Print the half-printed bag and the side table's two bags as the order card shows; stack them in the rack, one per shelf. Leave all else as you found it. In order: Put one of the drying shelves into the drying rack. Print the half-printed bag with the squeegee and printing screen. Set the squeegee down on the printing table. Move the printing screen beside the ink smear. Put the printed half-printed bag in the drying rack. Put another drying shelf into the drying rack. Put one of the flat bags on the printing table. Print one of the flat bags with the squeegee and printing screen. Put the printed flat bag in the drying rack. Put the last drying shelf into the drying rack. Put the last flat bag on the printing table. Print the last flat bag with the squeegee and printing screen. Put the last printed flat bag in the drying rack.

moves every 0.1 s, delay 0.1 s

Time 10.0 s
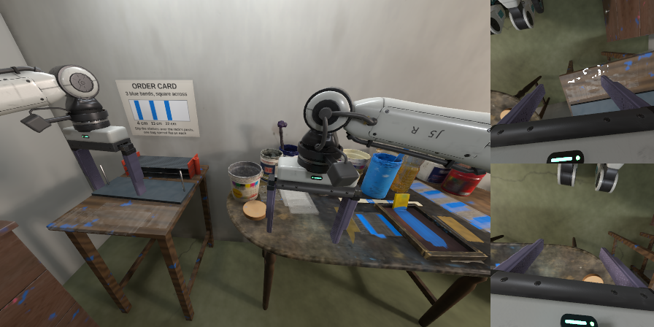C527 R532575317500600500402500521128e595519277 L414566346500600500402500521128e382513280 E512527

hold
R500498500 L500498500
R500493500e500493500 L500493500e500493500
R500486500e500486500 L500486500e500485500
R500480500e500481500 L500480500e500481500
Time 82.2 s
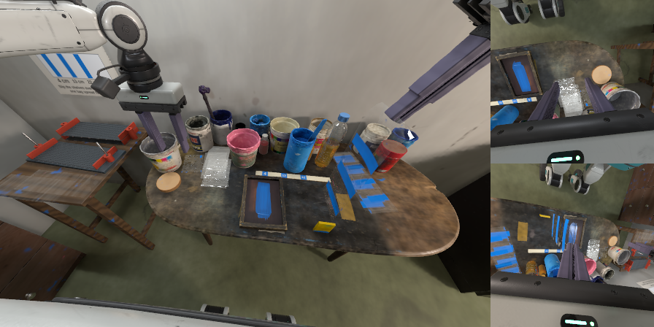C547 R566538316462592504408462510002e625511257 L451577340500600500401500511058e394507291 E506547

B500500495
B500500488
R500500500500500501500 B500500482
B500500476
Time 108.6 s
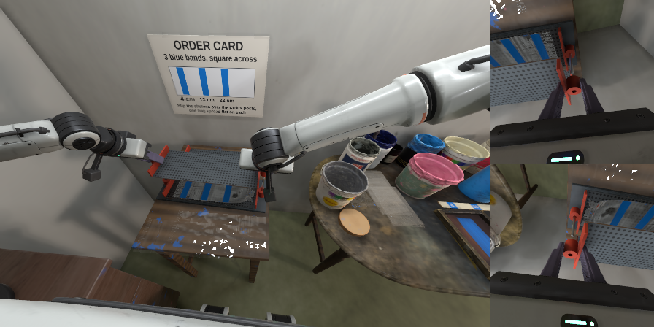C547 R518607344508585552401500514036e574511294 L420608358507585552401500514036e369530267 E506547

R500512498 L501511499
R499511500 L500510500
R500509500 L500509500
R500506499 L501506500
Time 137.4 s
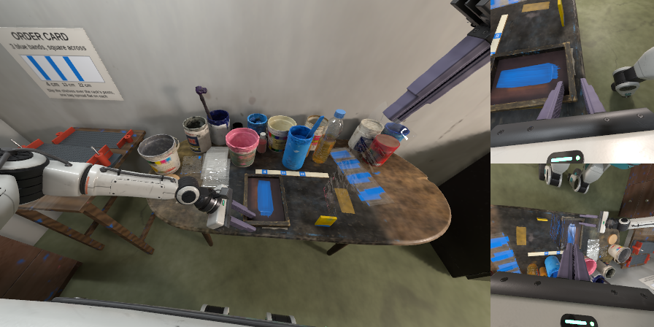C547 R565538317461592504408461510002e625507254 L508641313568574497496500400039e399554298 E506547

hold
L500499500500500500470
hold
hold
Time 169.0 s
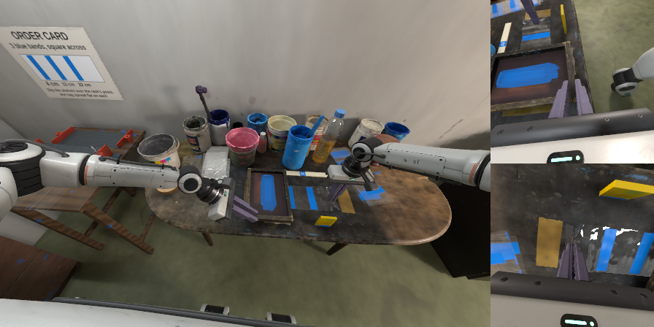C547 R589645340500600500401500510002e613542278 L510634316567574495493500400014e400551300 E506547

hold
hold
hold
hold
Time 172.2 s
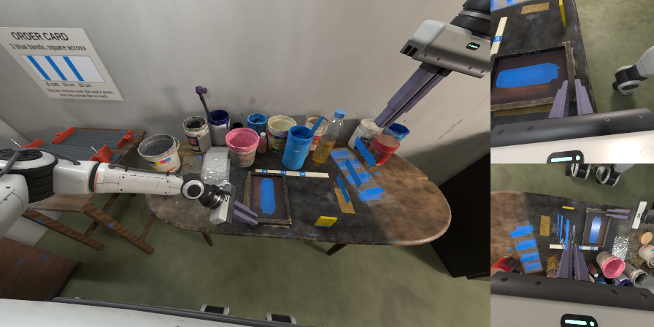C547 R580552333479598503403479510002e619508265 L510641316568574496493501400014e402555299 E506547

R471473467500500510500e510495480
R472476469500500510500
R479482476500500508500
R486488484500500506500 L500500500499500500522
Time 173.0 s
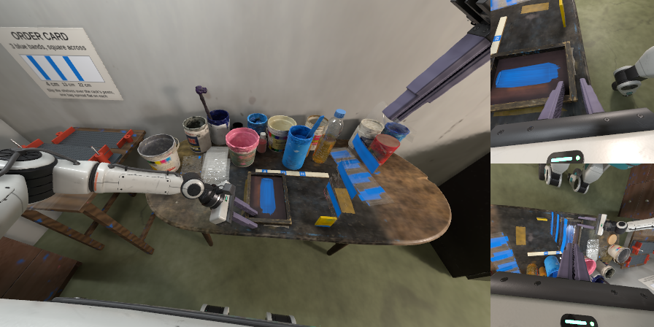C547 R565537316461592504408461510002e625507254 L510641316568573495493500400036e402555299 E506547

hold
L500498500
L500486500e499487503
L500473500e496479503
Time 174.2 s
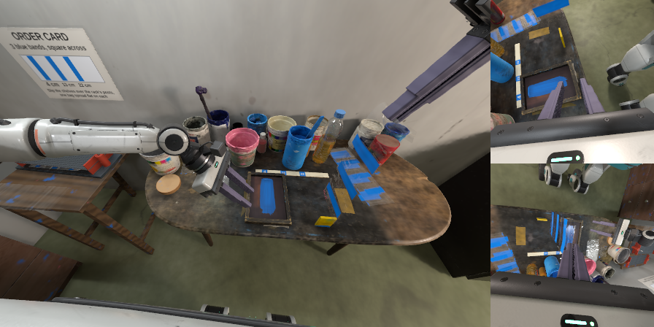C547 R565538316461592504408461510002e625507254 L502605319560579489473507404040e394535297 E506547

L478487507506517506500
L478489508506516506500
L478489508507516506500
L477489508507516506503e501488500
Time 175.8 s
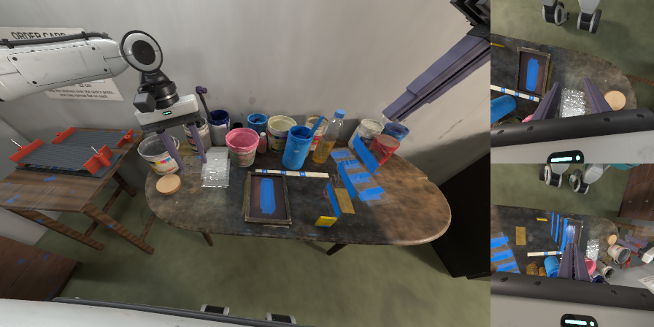C547 R565538316461592504408461510002e625507254 L463584334514598488404511476053e394520296 E506547

L477488510507516506500
L478488510507516506500
L481489509506515506500
L484490508505512505500
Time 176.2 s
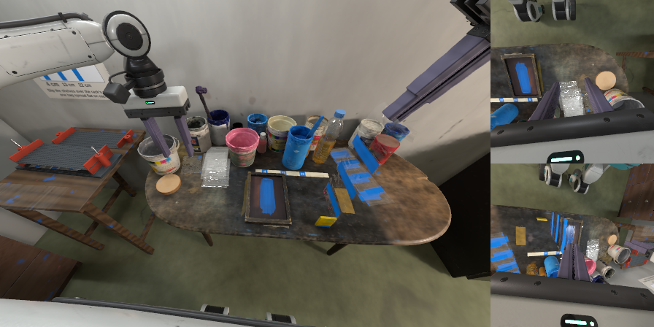C547 R565538316461592504408461510002e625507254 L454579338504600497400504501056e393518294 E506547

L490495505503507503500
L497499501501502501503
L500500500500500500500
hold
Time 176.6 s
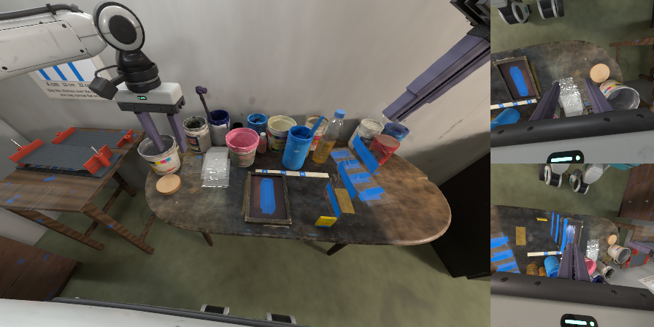C547 R565538316461592504408461510002e625507254 L450577340500600500401500510056e392517293 E506547

hold
hold
hold
hold
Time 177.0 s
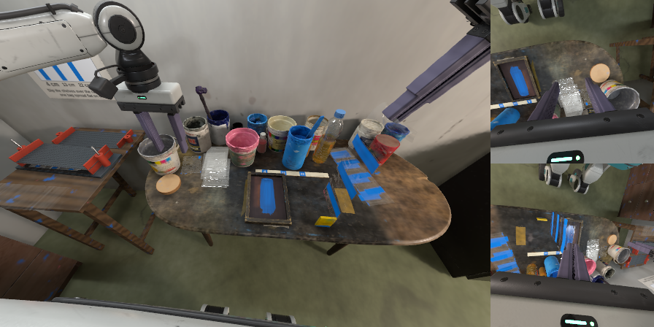C547 R565538316461592504408461510002e625507254 L450577340500600500401500510059e392517293 E506547

B500500499
B500500495
B500500488
B500500481
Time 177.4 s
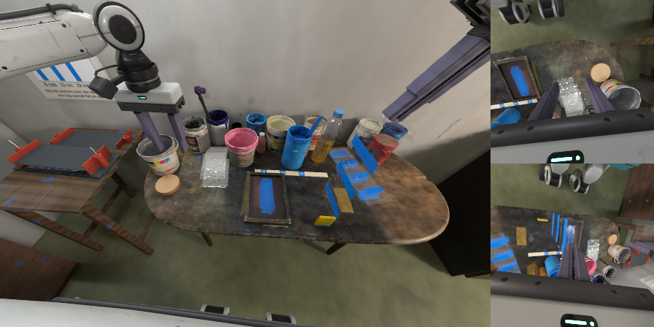C547 R565538316461592504408461510002e625507254 L450577340500600500401500510059e392517293 E506547

B500500475
B500500470
B500500464
R501500499 L501500501 B500500458
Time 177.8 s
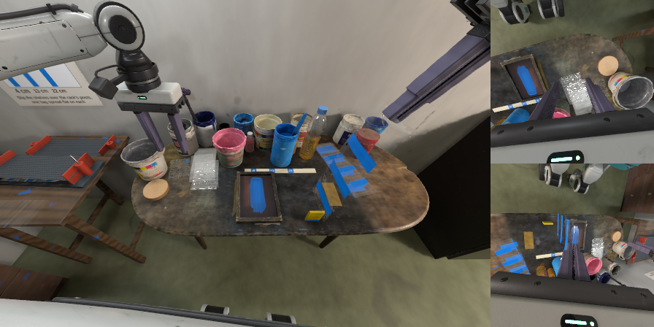C547 R565538316461592504408461510002e624507256 L450577340500600500401500510059e391517291 E506547

B500500453
B500500448
B500500443
B500500439
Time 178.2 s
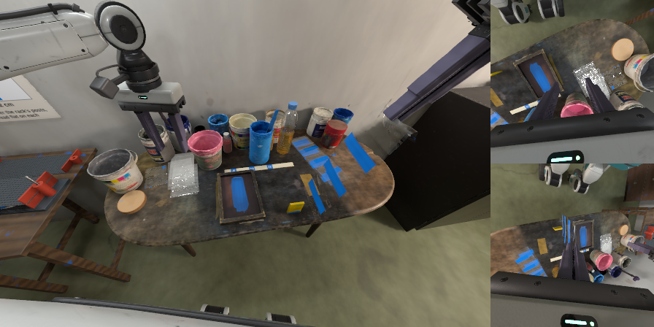C547 R565538316461592504408461510002e624507257 L450577340500600500401500510059e391517291 E506547

B500500435
B500500431
B500500428
L501500500 B500500425
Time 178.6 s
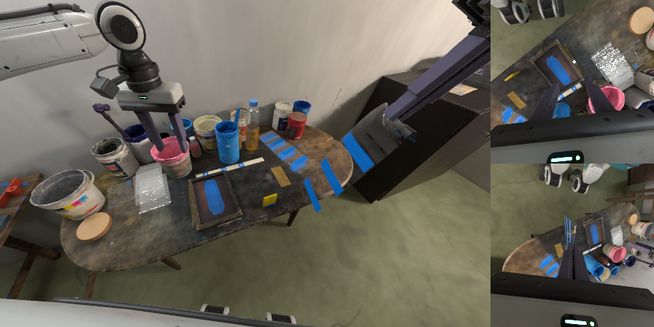C547 R565538316461592504408461510002e624507258 L450577340500600500401500510059e390517290 E506547

B500500422
B500500420
B500500419
L500500500500501500500 B500500418
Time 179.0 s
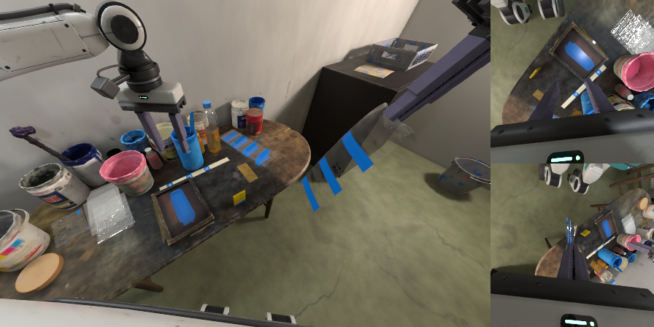C547 R565538316461592504408461510002e624507258 L451577340500600500401500510059e390517290 E506547

B500500417
B500500417
B500500418
B500500418
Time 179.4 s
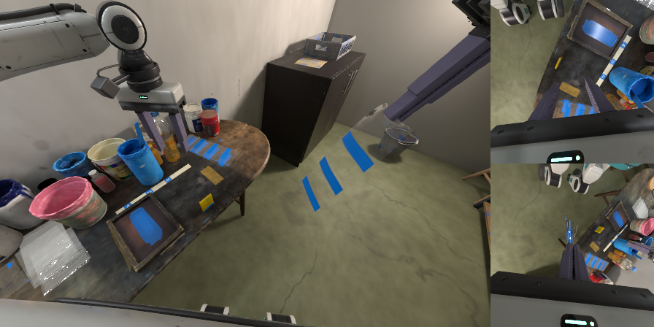C547 R565538316461592504408461510002e624507258 L451577340500600499401500511059e390517290 E506547

B500500419
B500500421
B500500424
B500500426
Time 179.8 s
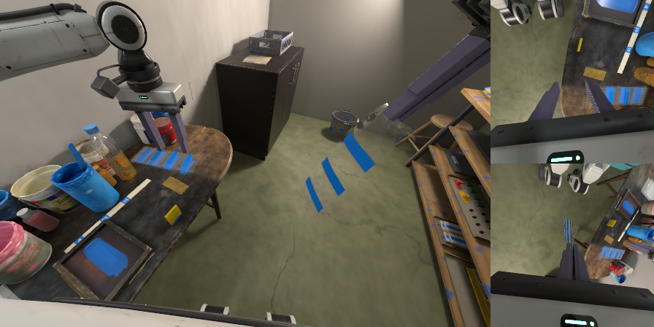C547 R565538316461592504408461510002e624507258 L451577340500600499401500511059e390517290 E506547

B500500429
B500500433
B500500437
B500500441
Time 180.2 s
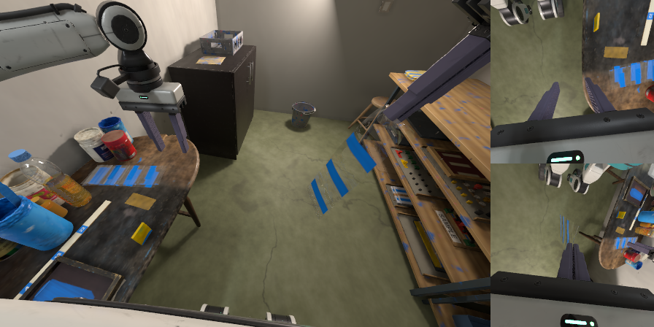C547 R565538316461592504408461510002e624507257 L451577340500600499401500511059e391517291 E506547

L499500499 B500500445
B500500450
B500500456
B500500461
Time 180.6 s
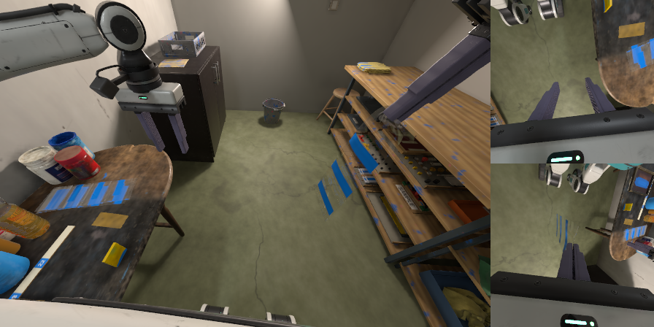C547 R565538316461592504408461510002e624507256 L450577340500600500401500511059e391517291 E506547

B500500466
B500500472
L499500500 B500500479
R499500501 B500500485
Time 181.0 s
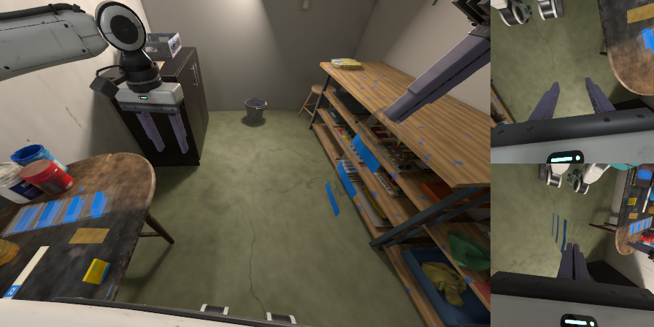C547 R565538316461592504408461510002e625507255 L450577340500600500401500511059e392517292 E506547

L499500500500499500500 B500500491
hold
hold
hold
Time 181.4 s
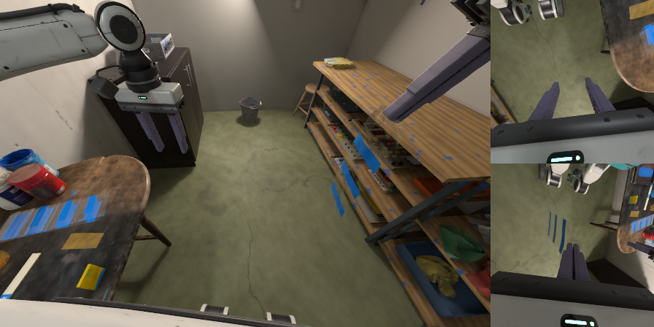C547 R565538316461592504408461510002e625507254 L450577340500600500401500510059e392517293 E506547

B498500500
B494500500
B488500500
B482500500
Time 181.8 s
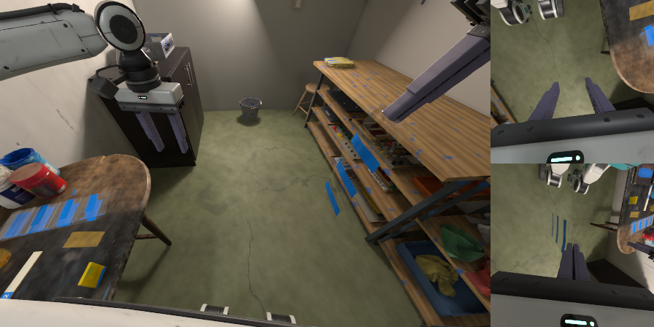C547 R565538316461592504408461510002e625507254 L450577340500600499401500510059e392517293 E506547

B476500500
B471500501
B465500501
B460500501
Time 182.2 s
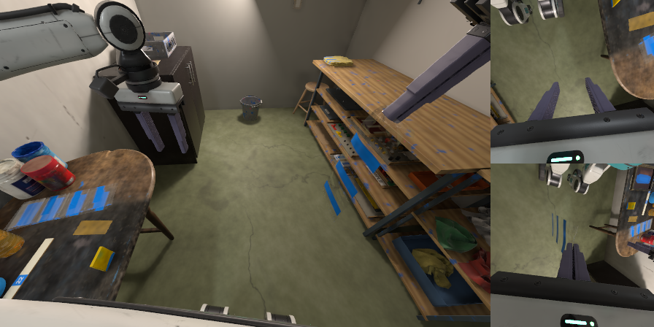C547 R565538316461592504408461510002e625507256 L450577340500600499401500510059e392517295 E506547

B456500502
B451500502
B447500502
B443500501
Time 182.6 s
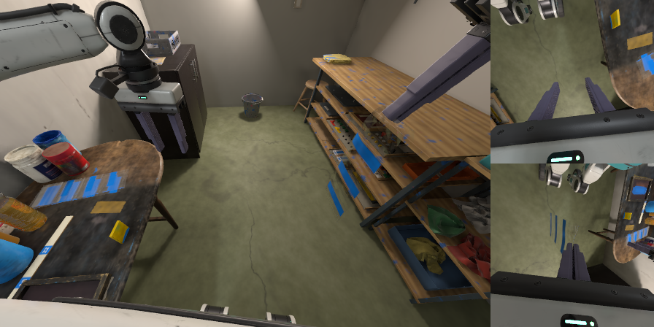C547 R565538316461592504408461510002e625507257 L450577340500600499401500510059e393517296 E506547

B440500502
B437500502
B434500502
B432500502
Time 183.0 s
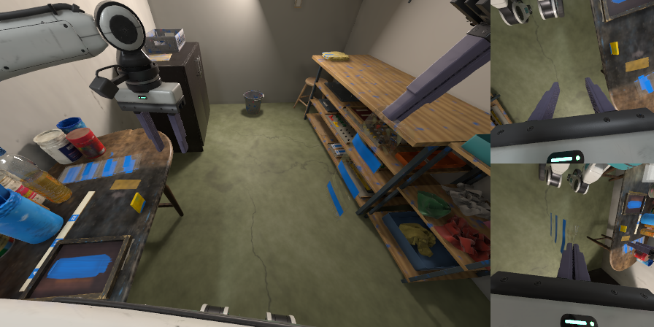C547 R565538316461592504408461510002e625507258 L450577340500600500401500510059e393517297 E506547

B430500502
B429499502
B428499502
B428500503
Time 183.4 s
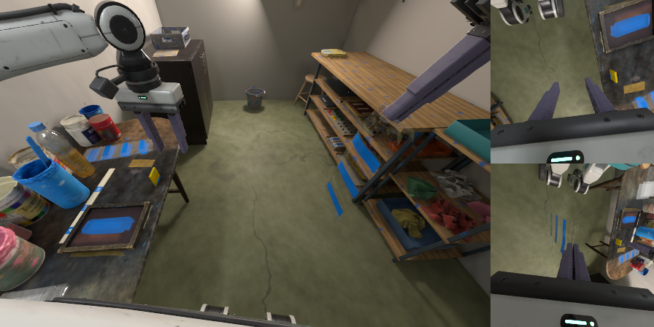C547 R565538316461592504408461510002e625507254 L450577340500600500401500510059e392517293 E506547

B429500503
B430500502
B430500502
B432500502
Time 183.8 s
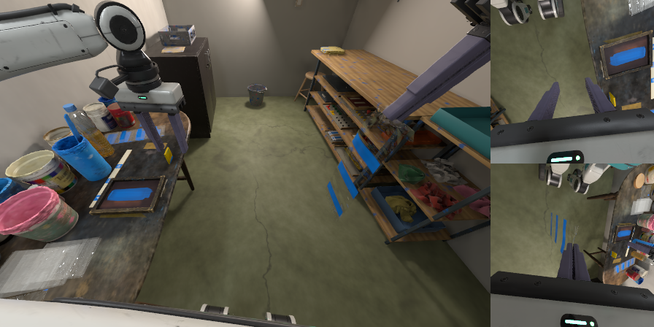C547 R565538316461592504408461510002e625507258 L450577340500600500401500510059e393517297 E506547

B435500502
B437500502
B440500502
B444500502
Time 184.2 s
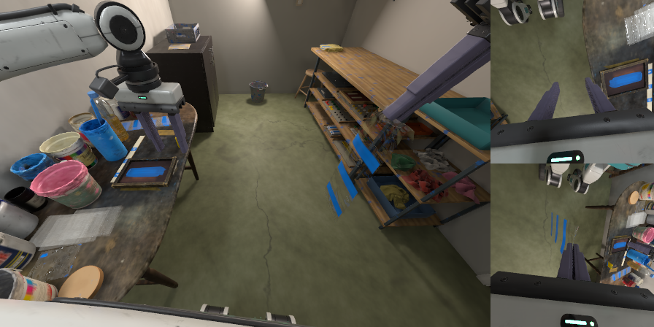C547 R565538316461592504408461510002e625507258 L450577340500600500401500510059e393517297 E506547

B448500502
B452500501
B456500501
B461500501
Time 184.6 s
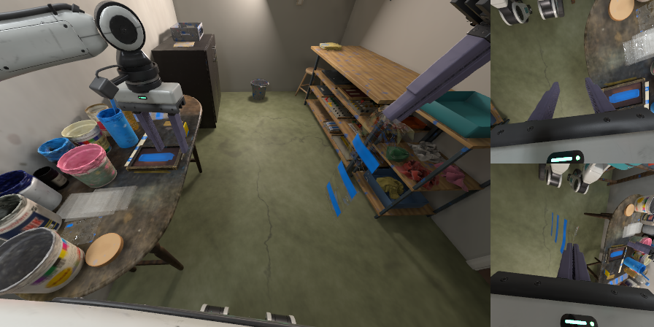C547 R565538316461592504408461510002e625507257 L450577340500600500401500510059e392517296 E506547

B467500501
B472500501
B477500501
B483500501
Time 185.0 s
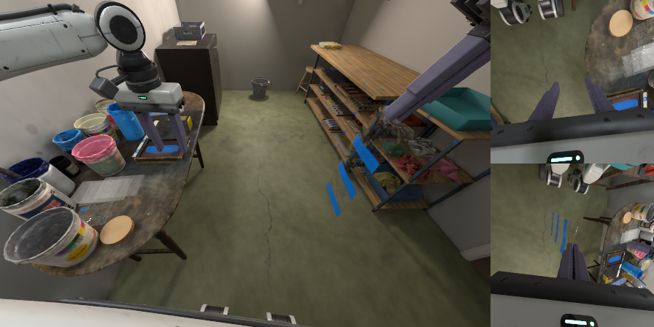C547 R565538316461592504408461510002e625507256 L450577340500600500401500510059e392517295 E506547

B489500500
hold
B499500502
B500500507
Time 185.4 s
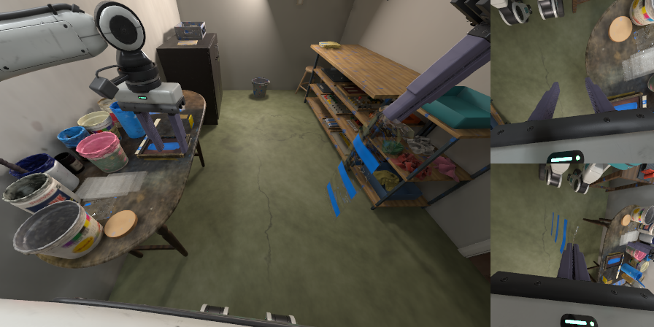C547 R565538316461592504408461510002e625507254 L450577340500600500401500510059e392517293 E506547

B500500513
B500500520
B500500526
L499500500 B500500531
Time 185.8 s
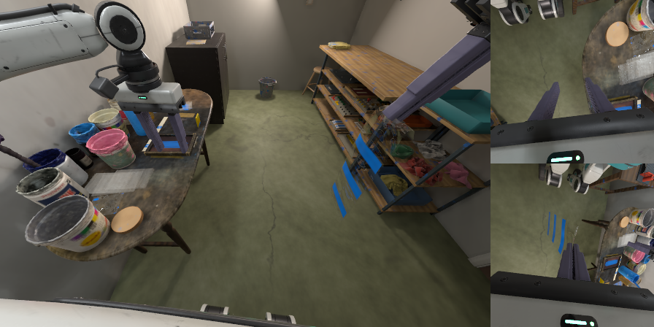C547 R565538316461592504408461510002e625507254 L450577340500600500401500510059e392517293 E506547

R499500500 B500500537
B499500543
B499500548
B500500553
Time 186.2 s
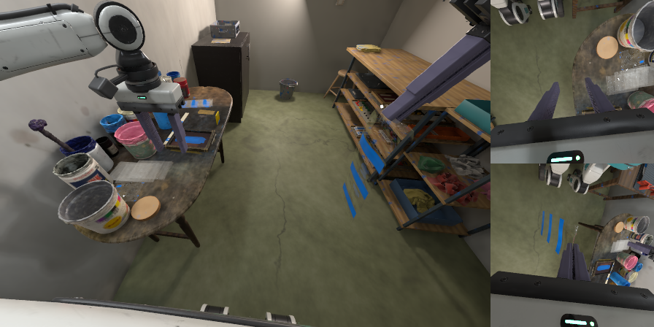C547 R565538316461592504408461510002e625507252 L450577340500600500401500510059e393517295 E506547

B500500558
R499500501 L499501500 B500500562
B500500566
B500500569
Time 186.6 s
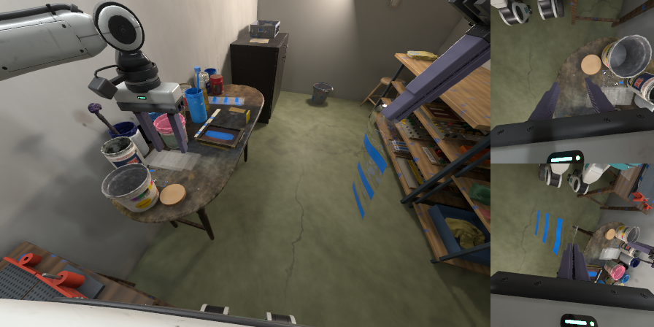C547 R564538317461592504408461510002e626507251 L450577340500600500401500510059e394517296 E506547

B500500572
B500500575
B500500578
B500500580
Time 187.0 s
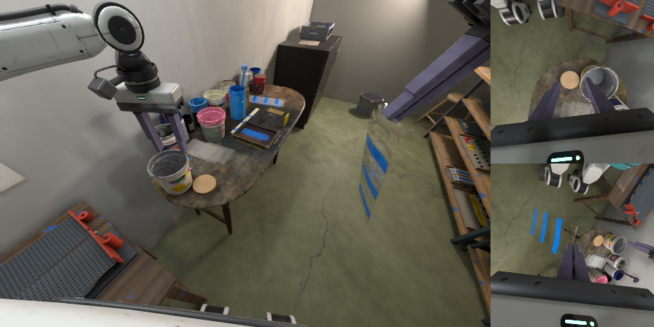C547 R564538317461592504408461510002e626507251 L450577340500600500401500510059e394517296 E506547

B500500582
B500500582
B500500583
B500500583
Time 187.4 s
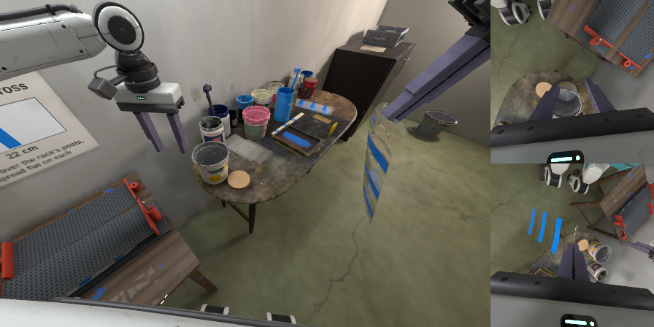C547 R564538317461592504408461510002e626507251 L450577340500600500401500510059e394517296 E506547

B500500582
B500500581
B500500580
B500500579
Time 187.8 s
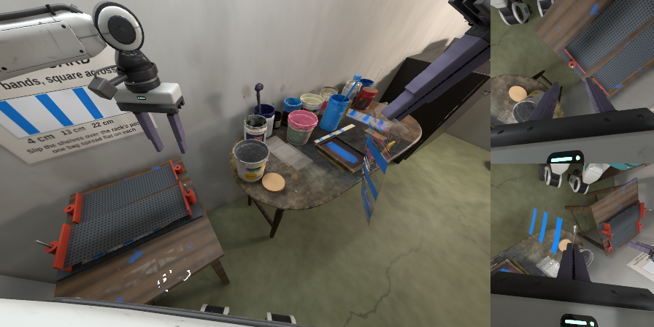C547 R564538317461592504408461510002e626507251 L450577340500600500401500510059e394517296 E506547

B500500576
B500500573
B500500570
B500500567
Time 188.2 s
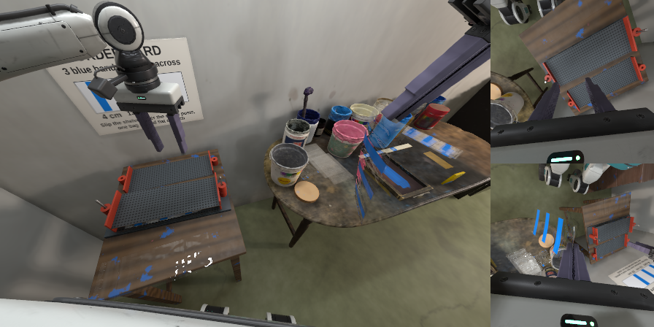C547 R564538317461592504408461510002e626507251 L450577340500600500401500510059e394517296 E506547

B500500563
B500500559
B500500554
R501500500 B500500549
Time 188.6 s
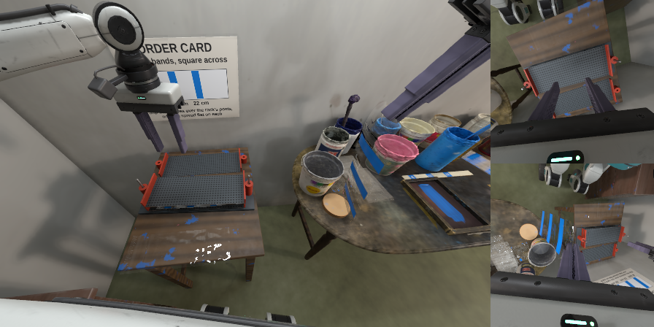C547 R564538317461592504408461510002e625507252 L450577340500600500401500510059e393517295 E506547

B500500544
B500500538
L501499500 B500500533
B500500527
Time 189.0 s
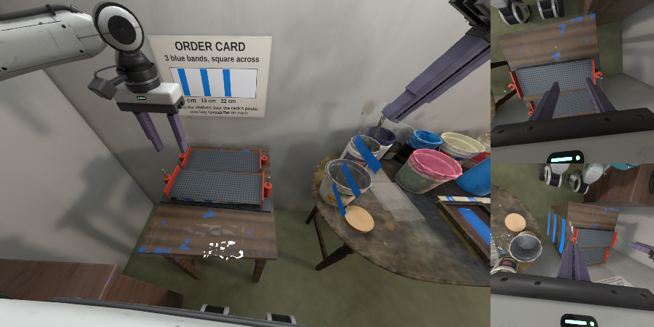C547 R565538317461592504408461510002e625507253 L450577340500600500401500510059e393517294 E506547

B500500521
B500500515
R501500499 L501500500 B500500509
hold
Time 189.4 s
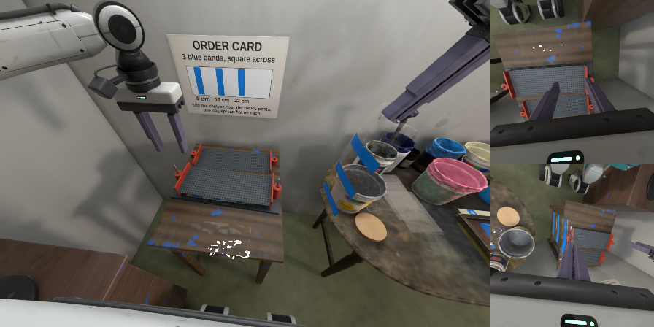C547 R565538317461592504408461510002e625507254 L450577340500600500401500510059e392517293 E506547

hold
hold
hold
hold
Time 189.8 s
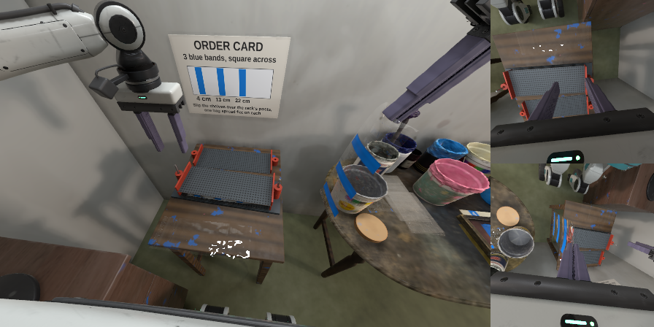C547 R565538316461592504408461510002e625507254 L450577340500600500401500510059e392517293 E506547

hold
hold
hold
hold
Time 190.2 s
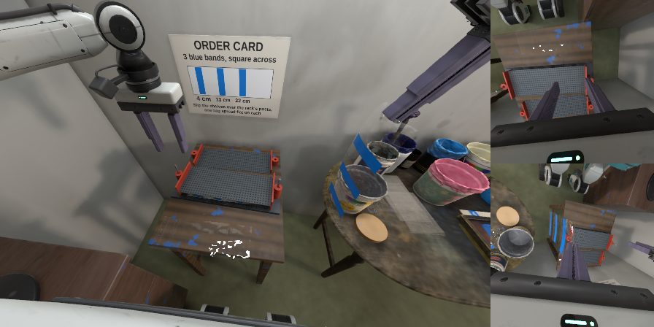C547 R565538316461592504408461510002e625507254 L450577340500600500401500510059e392517293 E506547

R488500508500501502500 L492501509502500500500
R474500517500501503500 L483502519504501499500
R464500524501501504500 L474504528505501499500
R457501527501502506500 L470504533506502499500
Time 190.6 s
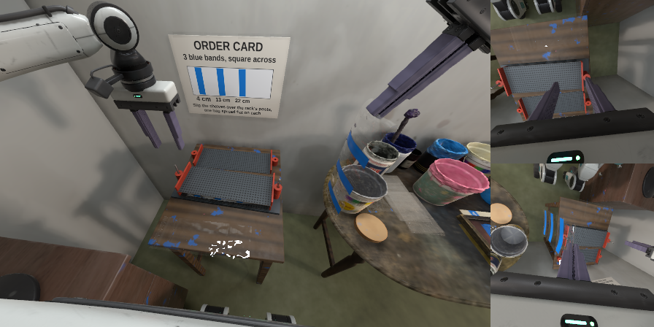C547 R557538321459591505410458511002e622506258 L445577345501600503401500511059e391518292 E506547

R456501529501502506500e479494524 L469504534507502499500
R456500530501502506500e477494524 L468503535507501499500
R455500529502503506500e476497524 L467504535507501500500
R454501529502503507500e475500524 L468504536507502500500
